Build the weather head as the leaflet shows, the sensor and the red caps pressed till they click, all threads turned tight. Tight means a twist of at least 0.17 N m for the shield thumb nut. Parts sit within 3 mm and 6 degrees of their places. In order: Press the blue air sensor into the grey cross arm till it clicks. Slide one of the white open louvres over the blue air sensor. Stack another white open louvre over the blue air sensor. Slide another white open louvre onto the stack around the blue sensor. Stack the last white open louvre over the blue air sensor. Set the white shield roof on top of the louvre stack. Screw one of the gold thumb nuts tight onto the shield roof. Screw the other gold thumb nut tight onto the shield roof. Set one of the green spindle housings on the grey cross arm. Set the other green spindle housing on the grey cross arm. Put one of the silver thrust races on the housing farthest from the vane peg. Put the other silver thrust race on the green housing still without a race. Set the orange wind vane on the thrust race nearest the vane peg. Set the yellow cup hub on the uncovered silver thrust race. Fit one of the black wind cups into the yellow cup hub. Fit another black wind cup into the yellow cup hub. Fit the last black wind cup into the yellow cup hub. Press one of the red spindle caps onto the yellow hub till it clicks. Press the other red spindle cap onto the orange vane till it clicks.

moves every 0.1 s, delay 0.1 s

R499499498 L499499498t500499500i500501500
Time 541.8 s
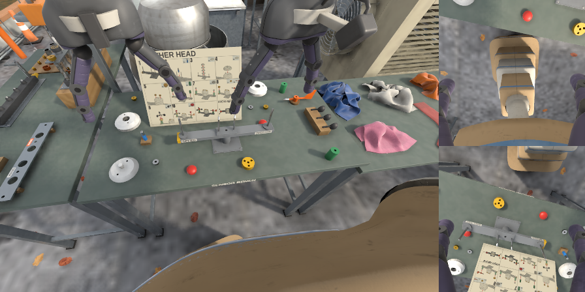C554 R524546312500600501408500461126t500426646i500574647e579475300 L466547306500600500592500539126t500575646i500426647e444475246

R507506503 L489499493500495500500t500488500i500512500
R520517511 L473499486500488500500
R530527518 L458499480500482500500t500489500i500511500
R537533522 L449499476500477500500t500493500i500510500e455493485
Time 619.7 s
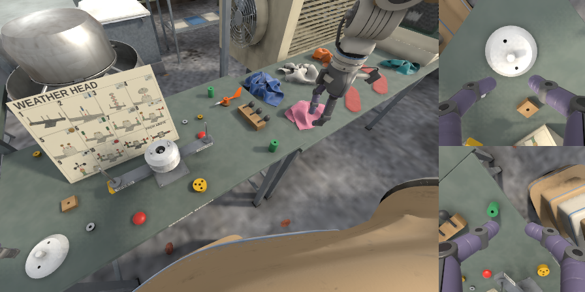C554 R567586342500600500491500400028t500477646i500522646e609505311 L377615258500600500402500520035t500527646i500474647e365525211

L500531499
L500531499
L500523499
L501512499
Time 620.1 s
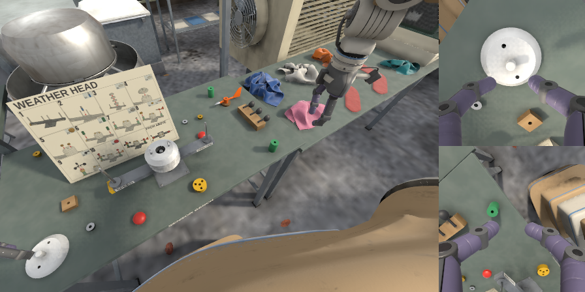C554 R567586342500600500491500400028t500477646i500522646e609505311 L377627258500600500402500520035t500527646i500474647e365529213

hold
hold
hold
hold
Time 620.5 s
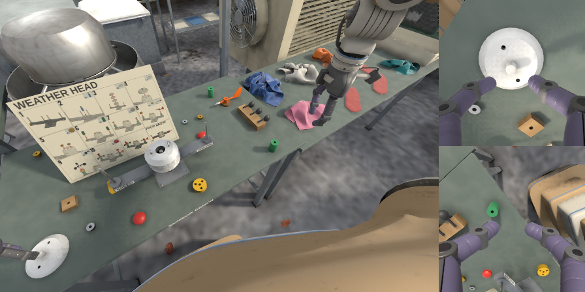C554 R567586342500600500491500400028t500477646i500522646e609505311 L377629258500600500402500520035t500527646i500474647e365531214

hold
L500499498
hold
hold
L500498499
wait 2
L501510499e500509504
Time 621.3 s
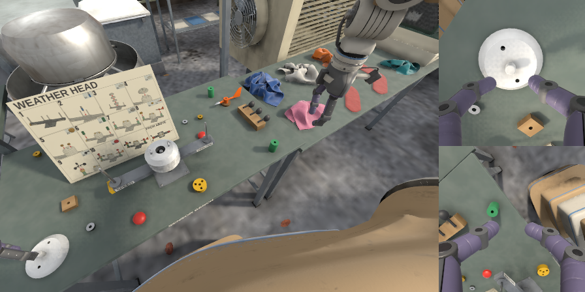C554 R567586342500600500491500400028t500477646i500522646e609505311 L377629258500600500402500520035t500527646i500474647e365531214

L502520499e500517506
L502521499
L501517499
L500513499
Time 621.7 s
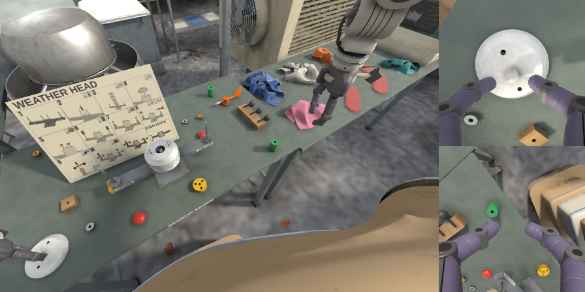C554 R567585342500600500491500400028t500477646i500522646e609505311 L378636258500600500402500520035t500527646i500474647e365535215

L501509499
L501504499
hold
hold
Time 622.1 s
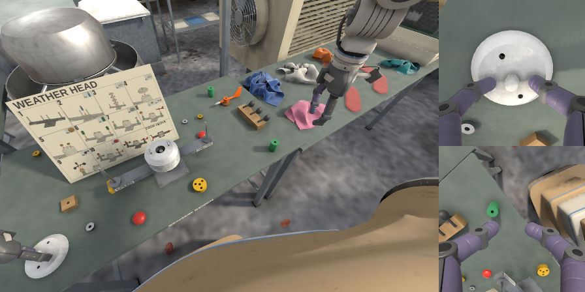C554 R567585342500600500491500400028t500477646i500522646e609505311 L378640258500600500402500520035t500527646i500474647e365538216

Lt500496500i500505500
hold
Lt500496500i500505500
Lt500496500i500505500
Lt500496500i500505500
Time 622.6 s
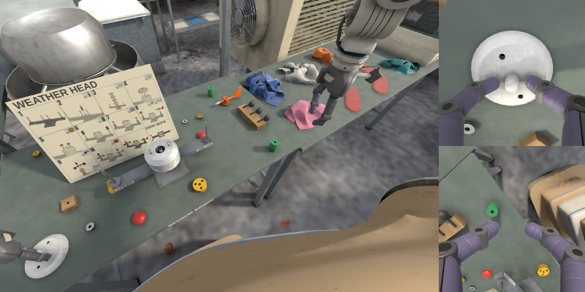C554 R567585342500600500491500400028t500477646i500522646e609505311 L378640258500600500402500520027t500523646i500479647e365538216

Lt500496500i500505500
Lt500496500i500505500
Lt500496500i500505500
Lt500496500i500505500
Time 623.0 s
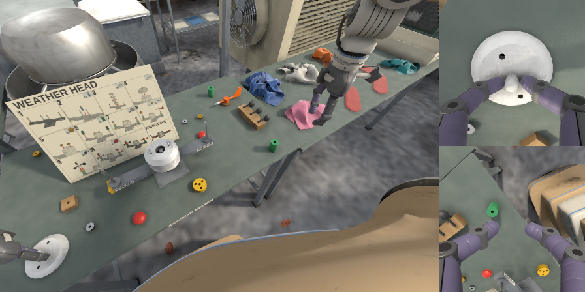C554 R567585342500600500491500400028t500477646i500522646e609505311 L378640258500600500402500520016t500518646i500485647e365538216

Lt500496500i500505500
Lt500497499i500506498
Lt500489496i500517492
Lt500482491i500528484
Lt500480490i500530483
L501497499t500479490i500530483
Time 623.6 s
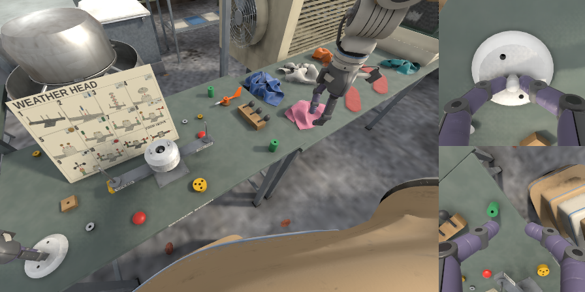C554 R567585342500600500491500400028t500477646i500522646e609505311 L378640258500600500402500520010t500515646i500488646e365538216

L502487500
L505475503500501500500
L518464511500505500500
L531458518500508500500
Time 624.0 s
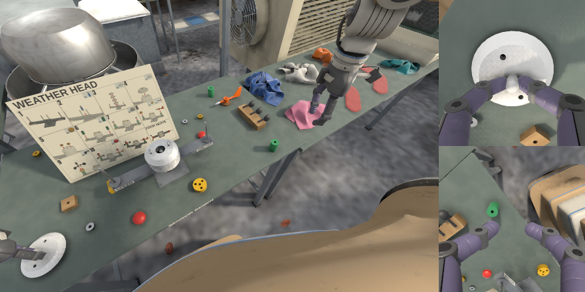C554 R567585342500600500491500400028t500477646i500522646e609505311 L379635259500600500402500520009t500514645i500488646e365535215

L541457525500511500500
L548460529500513500500e516471544
L552466531499514500500e524468552
L553472532499514500500e529474552
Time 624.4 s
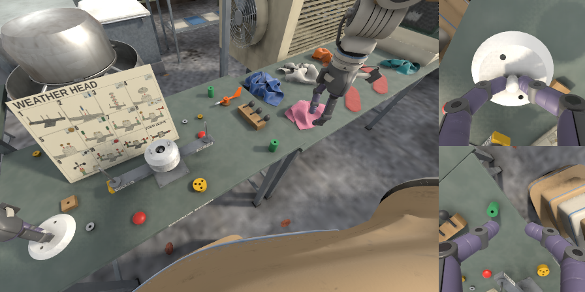C554 R567585342500600500491500400028t500477646i500522646e609505311 L394618269500600501406499535009t500514645i500488646e369526228

L555475533500515499500e535476549
L554475532500515499500e541473544
L553475531500514499500e544476539
L552475531500514499500
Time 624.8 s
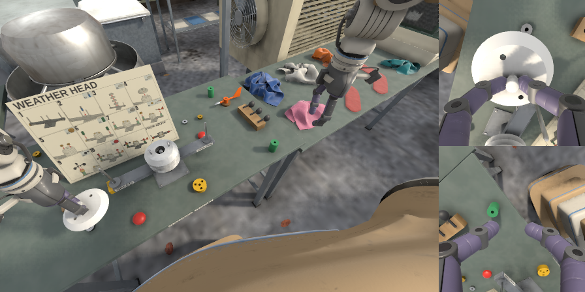C554 R567586342500600500491500400028t500477646i500522646e609505311 L417607284499600500416499555009t500514645i500488646e383514249

L546478527500513499500
L538482523501511500500
L529486517501508500500
L519490510500505499500
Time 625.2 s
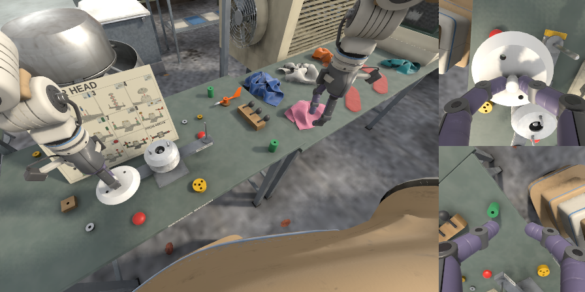C554 R567586342500600500491500400028t500477646i500522646e609505311 L437598297499600500428500569009t500514645i500488646e401508262

L509494504
L502497501501501500500
hold
hold
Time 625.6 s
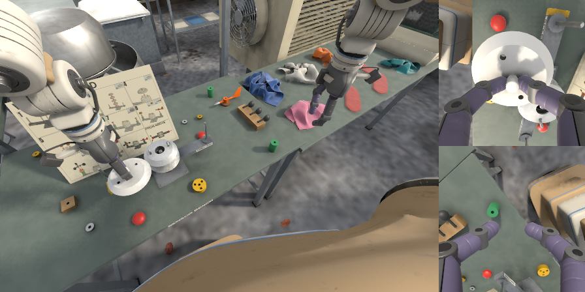C554 R567586342500600500491500400028t500477646i500522646e609505311 L442595300500600500432500573009t500514645i500488646e406507264

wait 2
L499499498
L498499497
hold
L499499498
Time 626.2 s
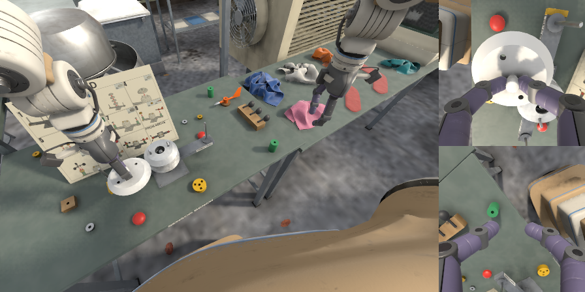C554 R567586342500600500491500400028t500477646i500522646e609505311 L442595300500600500432500573009t500514645i500488646e405507264

hold
hold
B501502497
B503506487
B506512472
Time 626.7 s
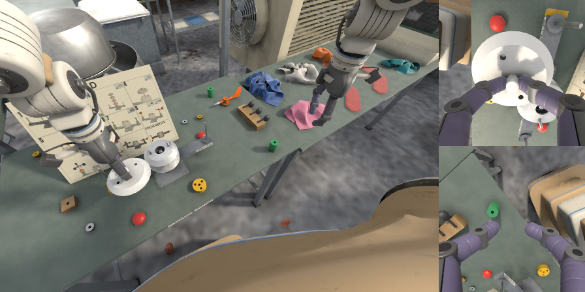C554 R567586342500600500491500400028t500477646i500522646e608505311 L442595300499600500432499573009t500514645i500488646e405507264

B509518457
B511524445
B514528437
B516531430
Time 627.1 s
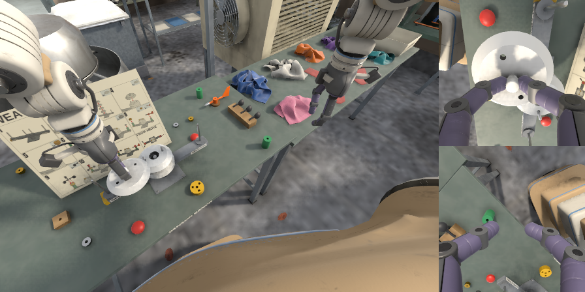C554 R566586342500600500491500400028t500477646i500522646e608505311 L441595300500600500432500573009t500514645i500488646e405507264

B517532426
B516532426
B515530430
B514527437
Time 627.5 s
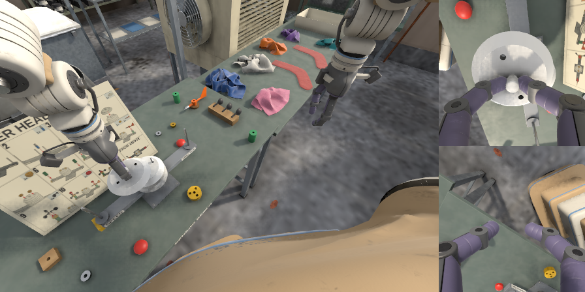C554 R567586342500600500491500400028t500477646i500522646e609505311 L442595300500600500432500573009t500514645i500488646e406507264

B512523447
B509519458
B506513471
B503505487
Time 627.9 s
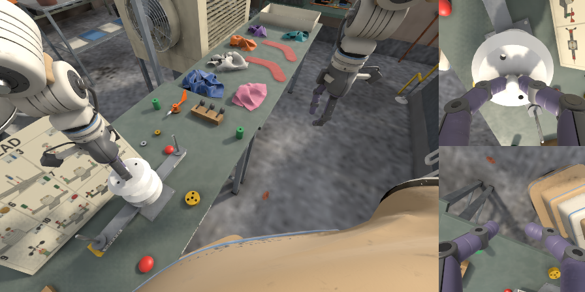C554 R567586342500600500491500400028t500477646i500522646e609505310 L442595300500600500432500573009t500514645i500488646e406507264

hold
hold
hold
hold
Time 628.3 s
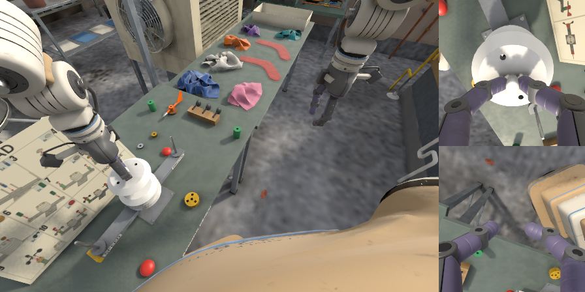C554 R567586342500600500491500400028t500477646i500522646e609505310 L442595300499600500432499573009t500514645i500488646e405507264

hold
hold
hold
L500509497
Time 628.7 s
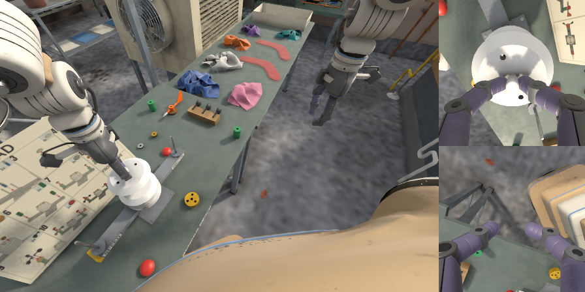C554 R567586342500600500491500400028t500477646i500522646e609505311 L442595300500600500432500573009t500514645i500488646e406507264

L499517495500499499500
L499513495
hold
hold
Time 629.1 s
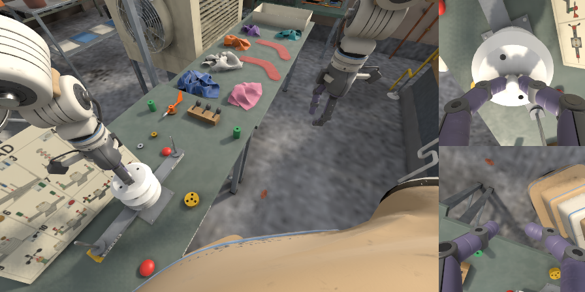C554 R567586342500600500491500400028t500477646i500522646e609505311 L442600299500600500431500572009t500514645i500488646e404510265

hold
L499502499
L499506499
L499507499
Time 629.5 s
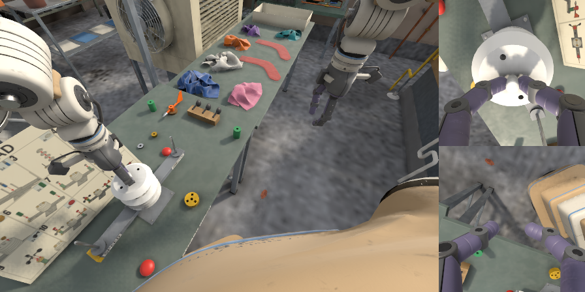C554 R567586342500600500491500400028t500477646i500522646e609505311 L441601299500600500431500572009t500514645i500488646e404511265

L499506499
L499509498
L500511498
L500510498
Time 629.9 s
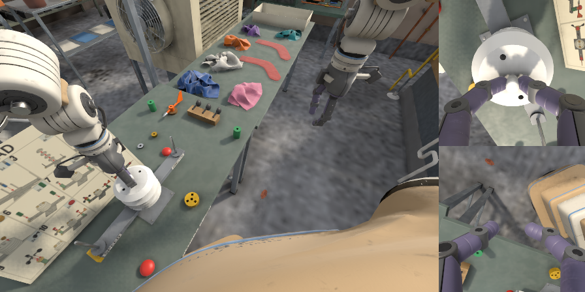C554 R567586342500600500491500400028t500477646i500522646e609505311 L441605299500600500431500572009t500514645i500488646e404513266

L499508498
L499504498
hold
L500499499
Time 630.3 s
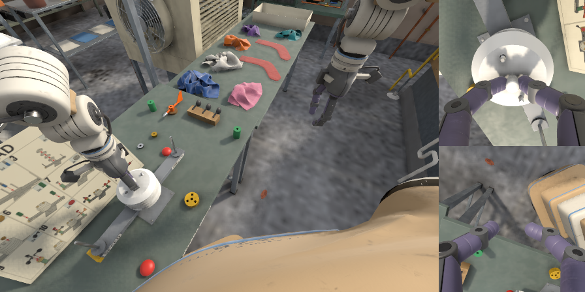C554 R567586342500600500491500400028t500477646i500522646e609505311 L441609299500600500431500572009t500514645i500488646e404516267

hold
Lt500485493i500523489
Lt500495498i500508497
L499498498t500501500i500499500
Lt500503500i500497500
L499495498t500505500i500495500
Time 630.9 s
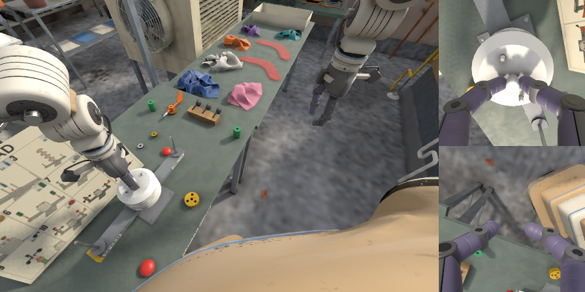C554 R567586342500600500491500400028t500477646i500522646e609505311 L441609299500600500431500572012t500516646i500487647e404516267

L500485498t500514500i500485500
L500476499t500511500i500487500
L500475499t500507500i500491500
L499478498t500501500
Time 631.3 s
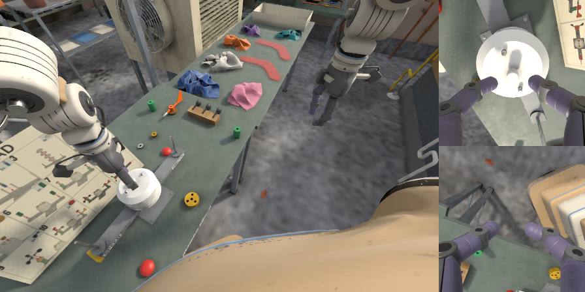C554 R567586342500600500491500400028t500477646i500522646e609505311 L441602299500600500431500572036t500528646i500475647e404512266

L499487498
hold
hold
hold
B497503500
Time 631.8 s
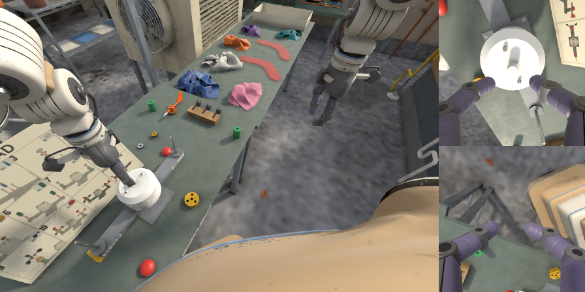C554 R567586342500600500491500400028t500477646i500522646e609505311 L441598299500600500431500572038t500528646i500473647e404509264

B489512500
B478522500
B472528500
B472528501
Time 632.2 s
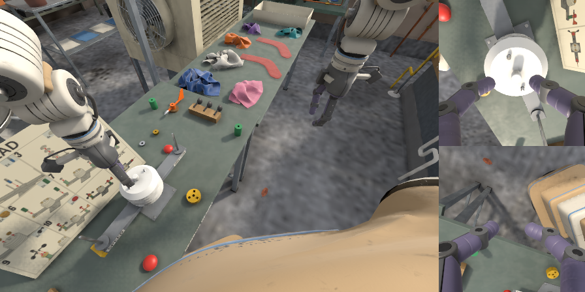C554 R566586340500600500491500400028t500477646i500522646e608505308 L441598298500600500431500572038t500528646i500473647e403509262

B478522501
B489511500
hold
hold
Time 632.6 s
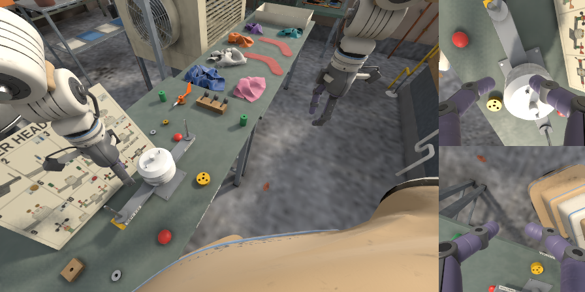C554 R567585343500600501491501400028t500477646i500522646e609505314 L442598300501600501431500572038t500528646i500473647e405509267

hold
hold
hold
hold
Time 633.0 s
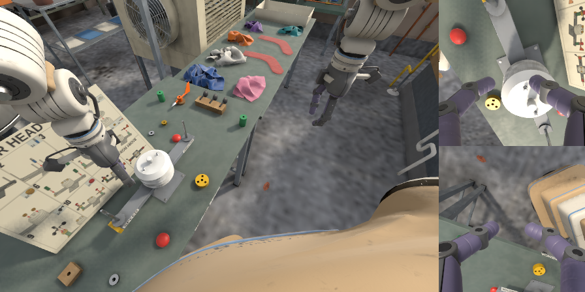C554 R567586341500600500491500400028t500477646i500522646e609505310 L441598299500600500431500572038t500528646i500473647e404509264

hold
hold
hold
L482492492501498500500e490489489
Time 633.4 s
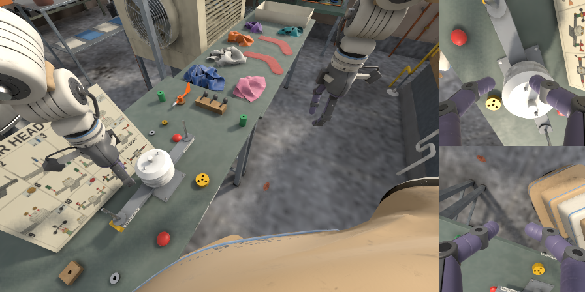C554 R567586342500600500491500400028t500477646i500522646e609505311 L441598299500600500431500572038t500528646i500473647e404509264

L464486486502495500500e476483477
L450481482502494500500
L444479481502493501500
L442478481502493501500
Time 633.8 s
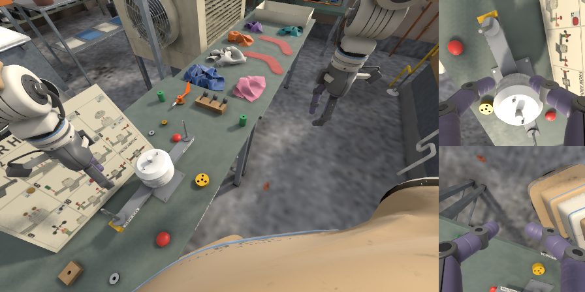C554 R567585341500600500491500400028t500477646i500522646e609505311 L429593295500600502427498568038t500528646i500473647e394504255

L443479481501493501500e474486459
L442478480501492501500e479485458
L443478480502492501500e481492460
L442478480502492501500
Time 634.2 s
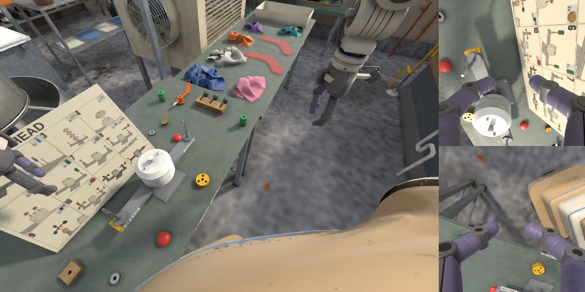C554 R567586342500600500491500400028t500477646i500522646e609505311 L404584287499600505420496560038t500528646i500473647e382499236

L443479481502493501500
L443479481502493502500e493496470
L443479481503492502500e496494471
L450485482508493504500e491504466
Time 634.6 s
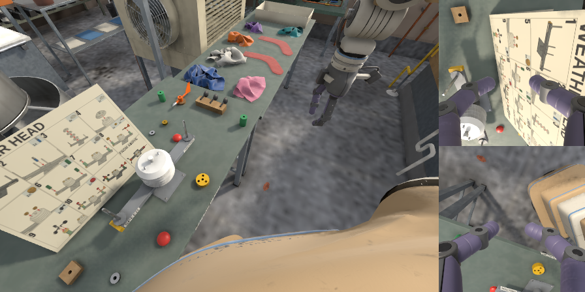C554 R567586342500600500491500400028t500477646i500522646e609505311 L380575278498600508414494550038t500528646i500473647e376498219

L457492483514494506500e484520458
L459496484517495507500
L459500485516495507500
L464521487507495503500e489534480
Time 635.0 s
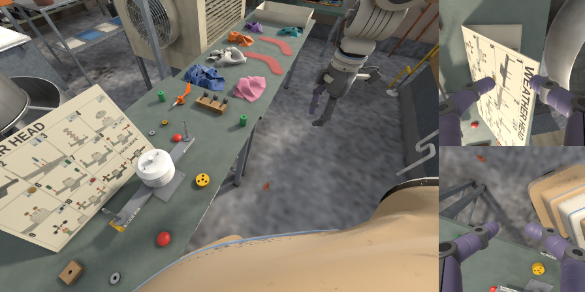C554 R567586342500600500491500400028t500477646i500522646e609505311 L360571272491596526411481540038t500528646i500473647e371506201

L470543491497496499500
L474554494492496497500
L476557494491497497500e495515523
L477557492491497497500e495520528
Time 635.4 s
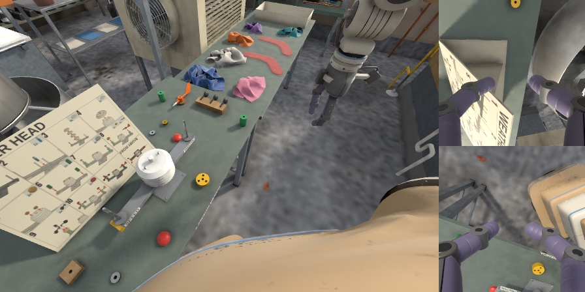C554 R567586342500600500491500400028t500477646i500522646e609505312 L346587267490596526408481534038t500528646i500473647e367517198

L477558491490497496500e496524532
L478556493491497497500e499525540
L478556494491497497500e502528544
L481549495492497497500e505530545
